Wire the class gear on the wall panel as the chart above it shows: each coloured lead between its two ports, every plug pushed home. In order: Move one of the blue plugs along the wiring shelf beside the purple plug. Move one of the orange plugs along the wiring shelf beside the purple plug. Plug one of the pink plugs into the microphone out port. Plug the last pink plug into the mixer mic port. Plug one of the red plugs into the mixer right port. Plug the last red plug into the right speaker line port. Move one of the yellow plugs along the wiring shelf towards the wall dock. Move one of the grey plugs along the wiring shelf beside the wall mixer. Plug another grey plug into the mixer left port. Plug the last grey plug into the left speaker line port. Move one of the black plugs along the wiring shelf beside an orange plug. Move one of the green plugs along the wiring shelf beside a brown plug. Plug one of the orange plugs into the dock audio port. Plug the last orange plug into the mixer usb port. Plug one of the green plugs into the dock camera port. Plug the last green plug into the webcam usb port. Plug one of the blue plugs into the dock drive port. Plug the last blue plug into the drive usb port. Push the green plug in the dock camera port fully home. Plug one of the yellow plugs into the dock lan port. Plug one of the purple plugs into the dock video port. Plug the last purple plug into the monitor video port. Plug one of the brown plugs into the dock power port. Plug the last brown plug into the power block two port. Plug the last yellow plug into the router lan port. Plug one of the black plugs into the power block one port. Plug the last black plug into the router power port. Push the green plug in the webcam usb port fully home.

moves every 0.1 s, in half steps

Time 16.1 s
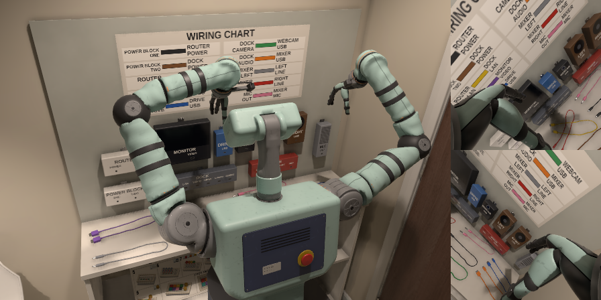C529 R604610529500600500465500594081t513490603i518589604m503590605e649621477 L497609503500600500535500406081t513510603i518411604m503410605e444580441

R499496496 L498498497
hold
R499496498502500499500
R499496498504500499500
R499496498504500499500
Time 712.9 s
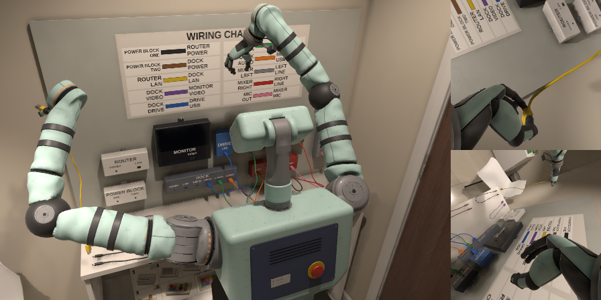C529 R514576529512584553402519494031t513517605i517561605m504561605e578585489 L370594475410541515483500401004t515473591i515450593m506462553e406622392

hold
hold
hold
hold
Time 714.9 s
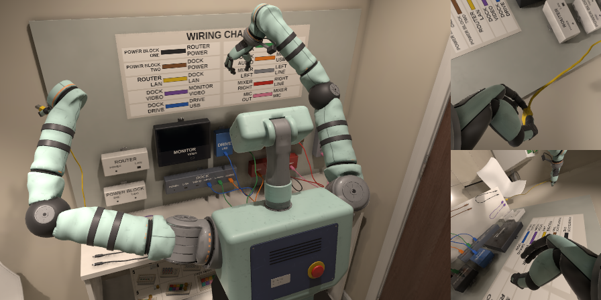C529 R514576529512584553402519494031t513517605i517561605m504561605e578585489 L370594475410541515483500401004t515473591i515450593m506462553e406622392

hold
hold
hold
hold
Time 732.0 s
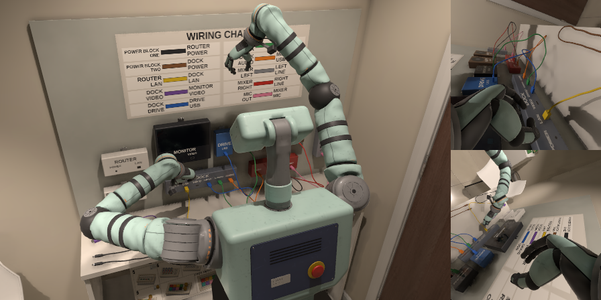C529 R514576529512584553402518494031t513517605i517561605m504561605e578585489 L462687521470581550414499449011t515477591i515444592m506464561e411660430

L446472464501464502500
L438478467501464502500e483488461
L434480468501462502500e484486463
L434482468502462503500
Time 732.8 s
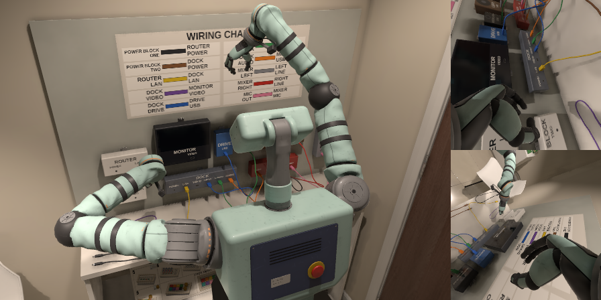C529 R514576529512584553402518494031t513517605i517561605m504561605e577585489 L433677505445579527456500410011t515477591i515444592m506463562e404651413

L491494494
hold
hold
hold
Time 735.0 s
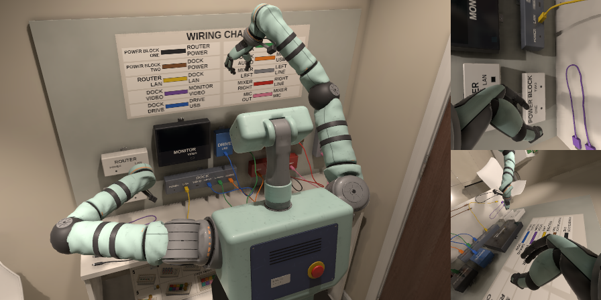C529 R514576529512584553402519494031t513517605i517561605m504561605e577585489 L410687498438578500500500400022t513486605i513439605m506463562e403652409

L444526485499466503500t500499500i500503500
L442530486501466502500t501487497i502516496m500500498
L442536489501466502500t500498500i500501500m500500501
L441546492501466502500t500489498i500509498m500500499
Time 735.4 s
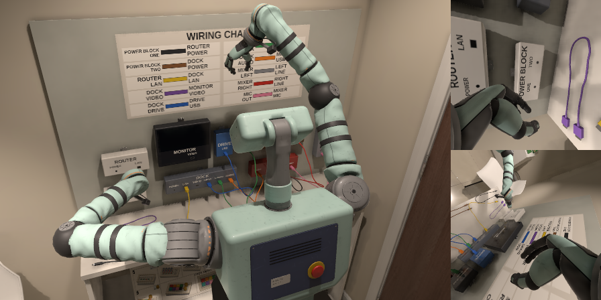C529 R514576529512584553402519494031t513517605i517561605m504561605e577585489 L396695496440578484526500403011t513478604i514446604m506464562e404656410

L442556496501468502500t499503501i498492502m500500501
L442564501500468500500
L445564501500472500500
L453560503501476502500
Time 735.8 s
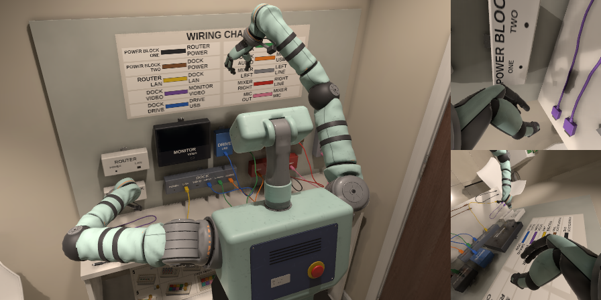C529 R514576529512584553402519494031t513517605i517561605m504561605e577585489 L383710495445578470548500412015t512480604i512441606m506463562e406664414

L462548502501480502500i500499500
L471536500500486500500t500501500
L484522501500492500500
L496506501501496502500
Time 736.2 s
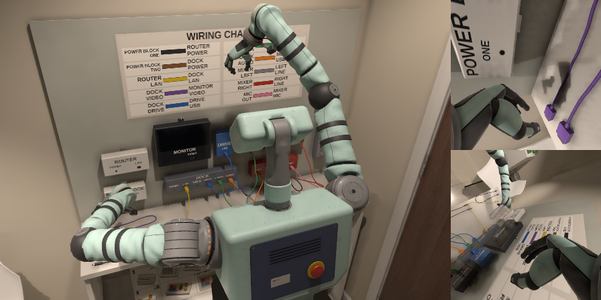C529 R514576529512584553402519494031t513517605i517561605m504561605e577585489 L377718496449578465556500417016t512481604i512440605m506463562e409669418

hold
hold
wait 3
L503496501
hold
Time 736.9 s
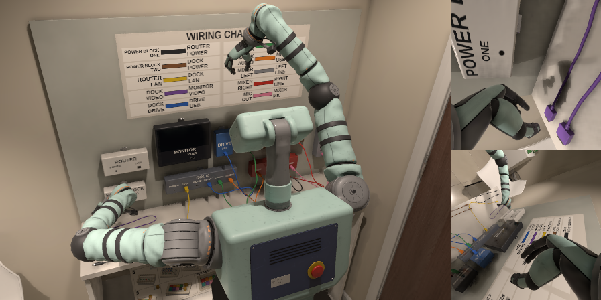C529 R514576529512584553402519494031t513517605i517561605m504561605e577585489 L377718496448578465556500417016t512481604i512440605m506463562e409669418

hold
hold
L503514498
L503532498
L502534499498500501500
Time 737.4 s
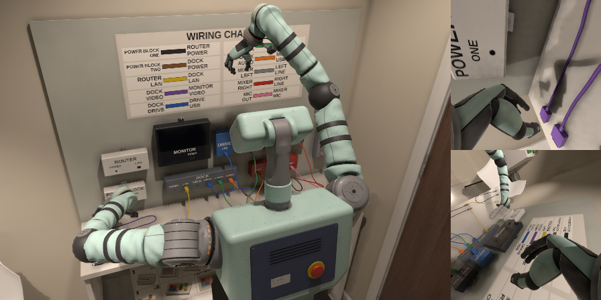C529 R514576529512584553402519494031t513517605i517561605m504561605e577585489 L377722496448578465557500418016t512481604i512440605m506463562e410671419

L503526501
L504518499
L503514498e505502507
L502512499
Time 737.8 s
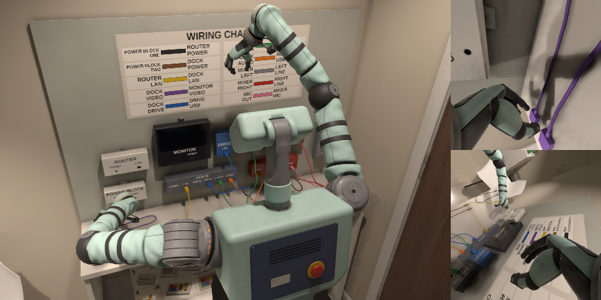C529 R514576529512584553402519494031t513517605i517561605m504561605e578585489 L377727496448578464556500417016t512481604i512440605m506463562e411673420

L502506499
L503502498
hold
hold
Lt500495500i500506500
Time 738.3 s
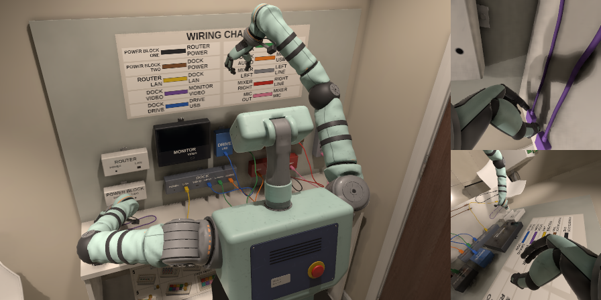C529 R514576529512584553402519494031t513517605i517561605m504561605e578585489 L377729496448578464556500417016t512481604i512440605m506463562e411673420

hold
Li501506500
Lt501496500i501507500
Lt501498500i501507500
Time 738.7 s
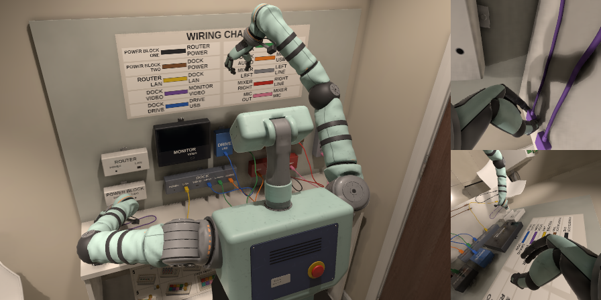C529 R514576529512584553402519494031t513517605i517561605m504561605e578585489 L377729496448578464556500417010t512476605i512445606m506463562e411673420

Lt501494499i501508498
L502498499t501487496i502514495m500500497
Lt502481493i504519492
Lt502481493
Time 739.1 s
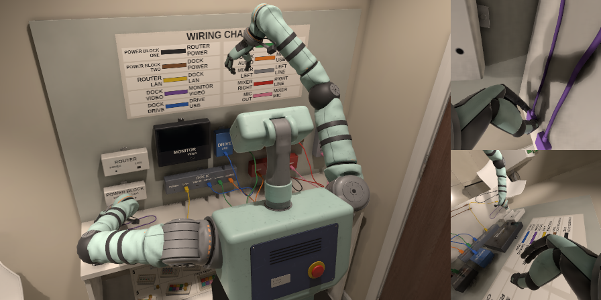C529 R514576529512584553402519494031t513517605i517561605m504561605e578585489 L377728496448577464556500417007t513475604i514447606m506463560e411673420

Lt502480493i503520492m500500497
hold
Lm500500497
Lt502483495i503518494m500500497
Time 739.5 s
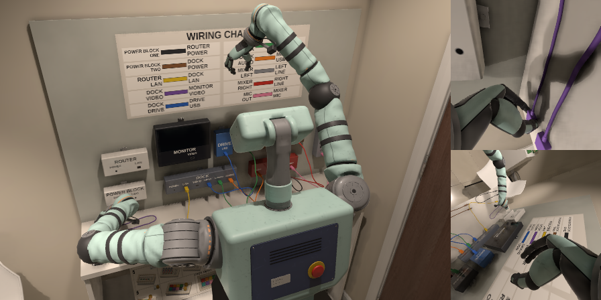C529 R514576529512584553402519494031t513517605i517561605m504561605e578585489 L377729496448578464556500417007t512475604i513447605m506463557e411673420

L502490499t503475490i505525489
L502480499t503473489i505526488m500500498
L503466498t503480493i504520492m500500498
L505454497500502500500t501487497i502513496
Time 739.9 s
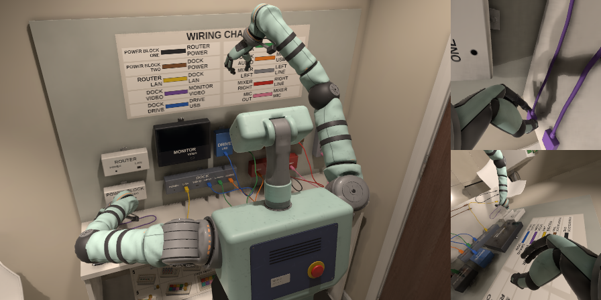C529 R514576529513584553402519494031t513517605i517561605m504561605e578585489 L378725496448578464556500417007t512475604i514447606m506463554e410672419

L508442494500510500500m500499498
L518428490499522503500t502487496
L523420487499530506500t503485496i501515495
L527418486498534504500t504482494i503517493
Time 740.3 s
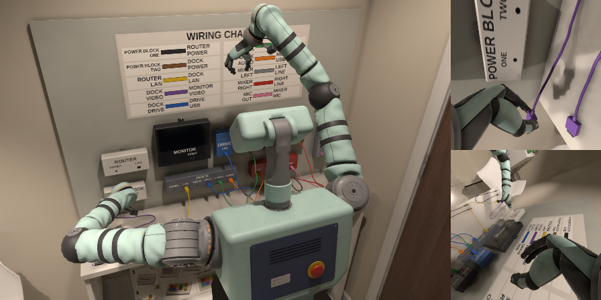C529 R514576529512584553402519494031t513517605i517561605m504561605e578585489 L380711495442576473543501410008t512475605i513447606m506462552e406664412

L529422490498536504500t503480493i504520492
L533426492498536504500t502478492i504522491e486446466
L538432496498536504500t502475490i503524489e490448471
L543438499499536506500t503473488i502527487
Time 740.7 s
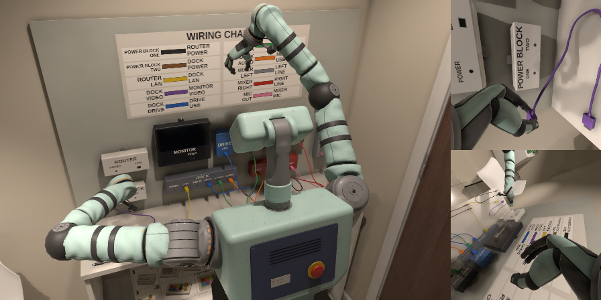C529 R514576529512584553402519494031t513517605i517561605m504561605e578585489 L388694494433573491514501401008t513475604i514448606m506462552e403652404

L547442502501536504500i504526488
L547444502499536503500
L547444504499538503500t504474489
L548444506501538504500
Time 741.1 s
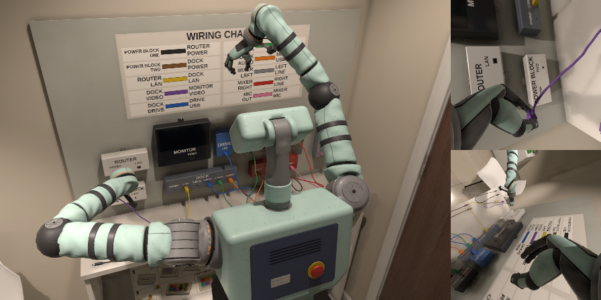C529 R514576529512584553402519494031t513517605i517561605m504561605e577585489 L397683495431572508489501401007t513474604i513447606m506462552e402644398

L551446506501536504500
L553452507501536502500
L560458512500538500500
L566464515500538500500
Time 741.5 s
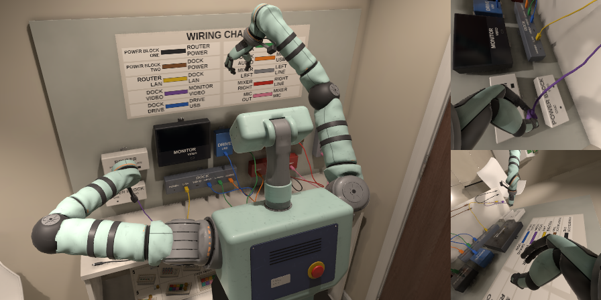C529 R514576529512584553402519494031t513517605i517561605m504561605e577585489 L410672498435570530459500409007t514475604i513447606m506462552e402638396

L571470519499536498500
L576474523499538498500
L580478525499538498500
L581482527498536497500
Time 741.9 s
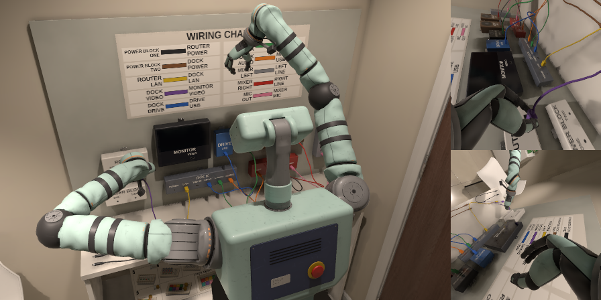C529 R514576529513584553402519494031t513517605i517561605m504561605e577585489 L427668504446571545435500424007t514475604i513447606m506462552e402639401

L584486527498536497500
L588492529501536497500
L591502530499532496500t501476490i504524489
L592512531498528497500t501479492i504522491
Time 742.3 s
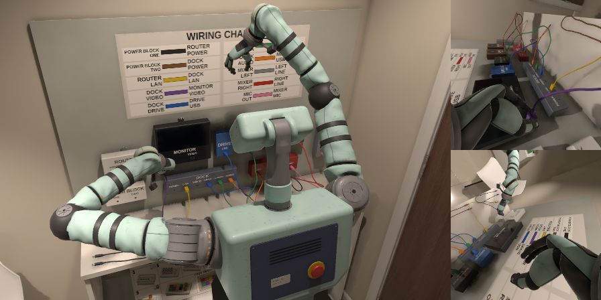C529 R514576529513584553402519494031t513517605i517561605m504561605e577585489 L447668511461573556418500443007t513475604i514447606m506462552e403644413

L593518533496526498500t501476490i504525489
L592522531496524498500t502479492i504522491
L588528532498520497500t502476490i505524489
L583536535498516497500t502474489i505527487
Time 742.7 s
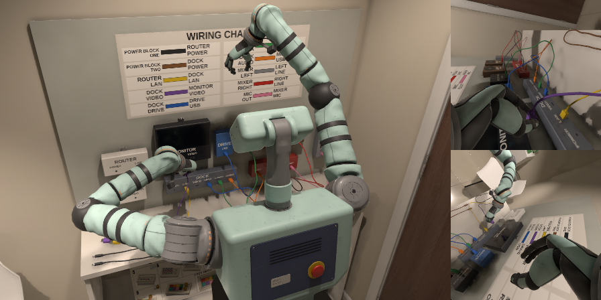C529 R514576529512584553402519494031t513517605i517561605m504561605e577585489 L467675519472575560410500457007t513475604i513447606m506462552e409651429

L568548536499510496500
L547564536501502494500
L530566533500498493500t503474489
L518554526501496494500
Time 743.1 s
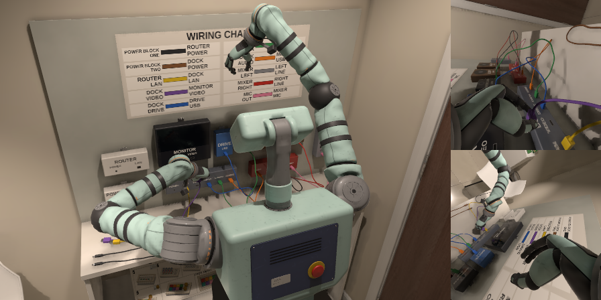C529 R514576529512584553402519494031t513517605i517561605m504561605e577585489 L477688527476577560409504459007t512474604i514447606m506462552e416662439

L511540519502496496500
L507530514502496496500
L506520508t504477491i503524489
Lt503484495i501517494
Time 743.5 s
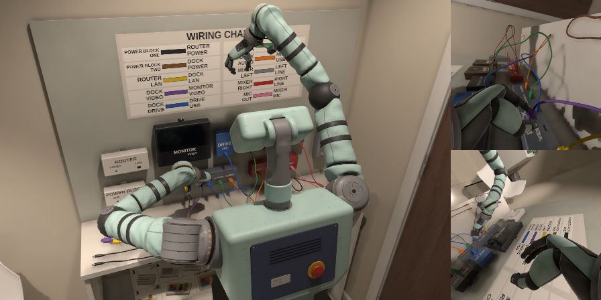C529 R514576529512584553402518494031t513517605i517561605m504561605e578585489 L478695530476577560410506457007t512475604i514447606m506462552e419668440

Lt503488497i501513496
hold
Lt502487496
hold
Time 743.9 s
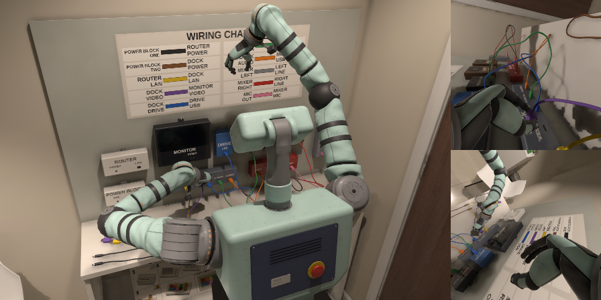C529 R514576529512584553402518494031t513517605i517561605m504561605e578585489 L478695530476577560410506457008t513475605i513447606m506462552e419668440

hold
hold
hold
L501498497
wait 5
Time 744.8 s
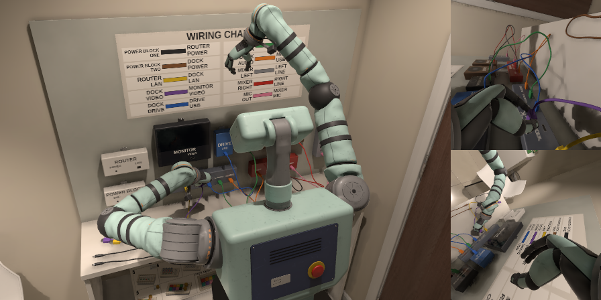C529 R514576529512584553402518494031t513517605i517561605m504561605e577585489 L478695530476577560410506457008t513475604i513447606m506462552e419668440

L499514506497502499500t502486496i502515495
L497532514493506500500
L496534515493508500500t502485496
L496526512493506500500t501484495i502517494
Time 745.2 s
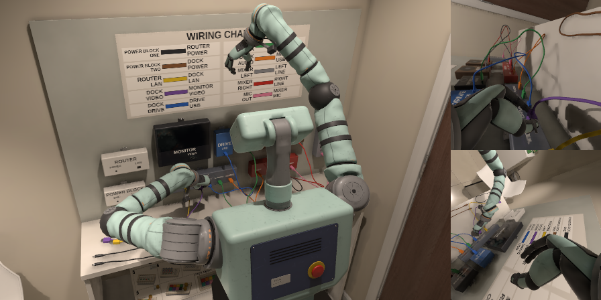C529 R514576529512584553402518494031t513517605i517561605m504561605e577585489 L477701533479579557408504460008t513475605i513447606m506462552e421669441

L497518509494504499500t501485496i502515495
L497510507496504501500
L497504507497504502500
L498500508498504504500
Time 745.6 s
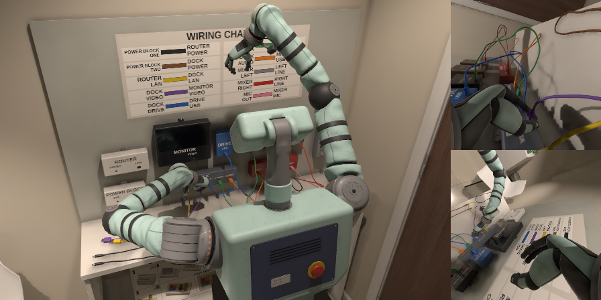C529 R514576529512584553402518494031t513517605i517561605m504561605e578585489 L476704535480581555407503463008t513475605i513447606m506462552e422669443

L499500506
L499500503
L499498503500502500500
L500496500
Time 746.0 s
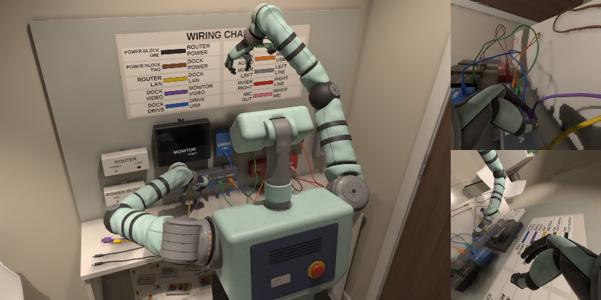C529 R514576529512584553402518494031t513517605i517561605m504561605e578585489 L475705536481581555406501465008t513475605i513447606m506462552e422668444

hold
hold
hold
L502496499501500504500
L502496499501500509500
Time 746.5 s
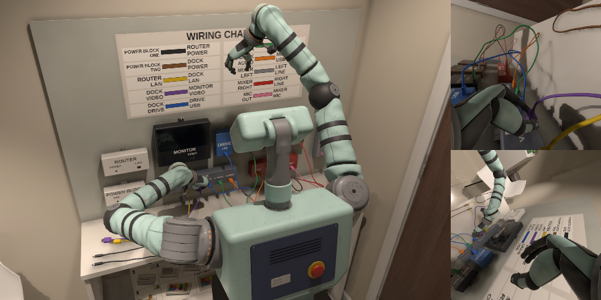C529 R514576529512584553402518494031t513517605i517561605m504561605e578585489 L475705536480581555406501465008t513475605i513447606m506462552e422668444

L501496502501500509500
L499496503
L499498503
L501498504
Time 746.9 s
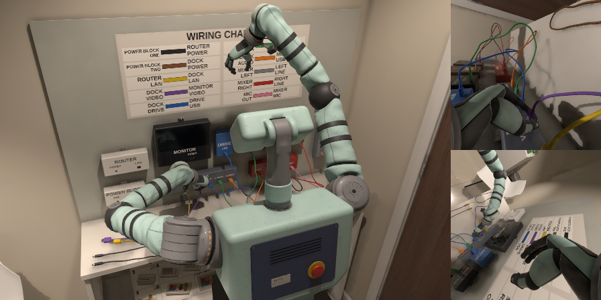C529 R514576529512584553402518494031t513517605i517561605m504561605e578585489 L475705537476580556406497465008t513475605i513447606m506462552e423667445

L499498506
L497498507498502501500t500482494i503518493
L497498507t500479492i504521491
L497498507t500476491i504524490
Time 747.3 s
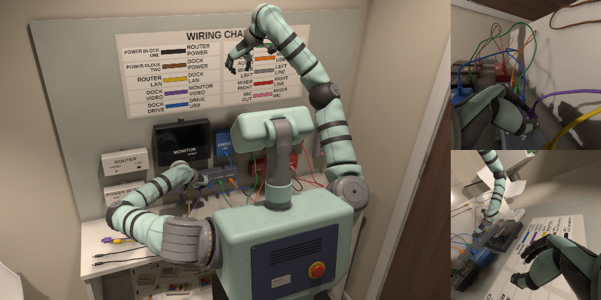C529 R514576529512584553402518494031t513517605i517561605m504561605e577585489 L475705538477580555406496466008t514475605i514448606m506462552e424667446

L496498508t500473489i504526488
L497500509t501470487i502528486
L497500509501500502500t500469486i503529485
L495498511
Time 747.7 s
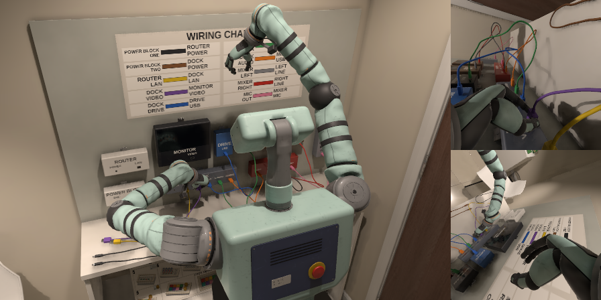C529 R514576529512584553402518494031t513517605i517561605m504561605e577585489 L475705538477580555406496466007t515475605i513448605m506462552e424667447

L492500510t500470486
hold
L494500509
hold
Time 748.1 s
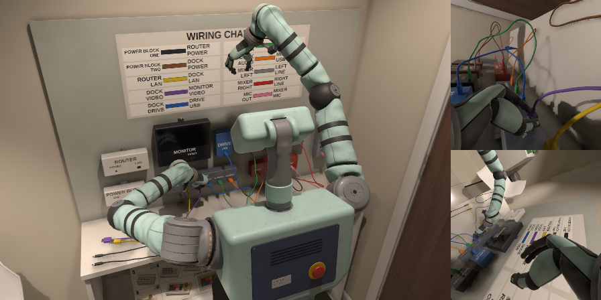C529 R514576529512584553402518494031t513517605i517561605m504561605e577585489 L474705539477580555406496466007t516474604i514448605m506462552e425667447

hold
hold
L500498500t498477491i503523490
L502498496t499492498i501508498
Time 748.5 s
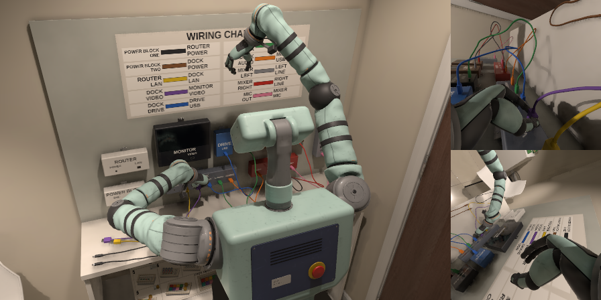C529 R514576529512584553402518494031t513517605i517561605m504561605e577585489 L474705539476580555406496466007t515475605i514448605m506462552e424667447

L502498496t501500500i500499500
L502496496t501501500i499499500
L505486489t501501500i500498500
L508476483t501502500i500498500
